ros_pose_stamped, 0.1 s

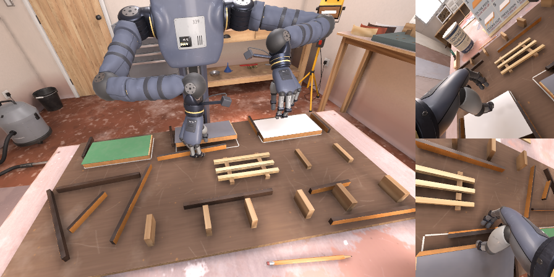R 501 -19 39, -36 23 -90, 77 -48 -43, 39, tips 14 19 125, 23 74 125, 6 73 125, -10 40 66, -21 39 59. L 480 248 134, 0 0 -100, -100 -1 0, 39, tips 15 -20 125, 24 -74 126, 7 -74 126, -10 -40 66, -21 -39 60. Base. Camera 1009 -45 482, -78 7 -63, 14 99 -6
right_pose: {position: {x: 0.5013, y: -0.0189, z: 0.0388}, orientation: {x: -0.853, y: -0.473, z: 0.107, w: 0.192}}
right_gripper: {position: 0.0392}
right_thumb: {thumb_x: 0.0143, thumb_y: 0.0194, thumb_z: 0.1248}
right_index: {index_x: 0.0235, index_y: 0.0738, index_z: 0.1251}
right_middle: {middle_x: 0.0060, middle_y: 0.0734, middle_z: 0.1249}
right_ring: {ring_x: -0.0098, ring_y: 0.0403, ring_z: 0.0660}
right_little: {little_x: -0.0212, little_y: 0.0388, little_z: 0.0594}
left_pose: {position: {x: 0.4802, y: 0.2478, z: 0.1343}, orientation: {x: 0.710, y: -0.704, z: 0.000, w: 0.003}}
left_gripper: {position: 0.0391}
left_thumb: {thumb_x: 0.0152, thumb_y: -0.0197, thumb_z: 0.1248}
left_index: {index_x: 0.0240, index_y: -0.0736, index_z: 0.1255}
left_middle: {middle_x: 0.0067, middle_y: -0.0740, middle_z: 0.1257}
left_ring: {ring_x: -0.0097, ring_y: -0.0401, ring_z: 0.0657}
left_little: {little_x: -0.0214, little_y: -0.0392, little_z: 0.0596}
base: {forward: 0.0000, left: 0.0000, turn_left: 0.000}

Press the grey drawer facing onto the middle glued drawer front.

right_pose: {position: {x: 0.4999, y: -0.0193, z: 0.0388}, orientation: {x: -0.853, y: -0.473, z: 0.106, w: 0.192}}
right_gripper: {position: 0.0402}
right_thumb: {thumb_x: 0.0143, thumb_y: 0.0184, thumb_z: 0.1238}
right_index: {index_x: 0.0235, index_y: 0.0731, index_z: 0.1250}
right_middle: {middle_x: 0.0059, middle_y: 0.0732, middle_z: 0.1250}
right_ring: {ring_x: -0.0098, ring_y: 0.0404, ring_z: 0.0659}
right_little: {little_x: -0.0210, little_y: 0.0389, little_z: 0.0590}
left_pose: {position: {x: 0.4801, y: 0.2478, z: 0.1344}, orientation: {x: 0.710, y: -0.704, z: 0.000, w: 0.003}}
left_gripper: {position: 0.0392}
left_thumb: {thumb_x: 0.0153, thumb_y: -0.0191, thumb_z: 0.1248}
left_index: {index_x: 0.0245, index_y: -0.0737, index_z: 0.1255}
left_ring: {ring_x: -0.0097, ring_y: -0.0402, ring_z: 0.0655}
left_little: {little_x: -0.0213, little_y: -0.0395, little_z: 0.0590}
base: {forward: 0.0001, left: 0.0000, turn_left: 0.000}
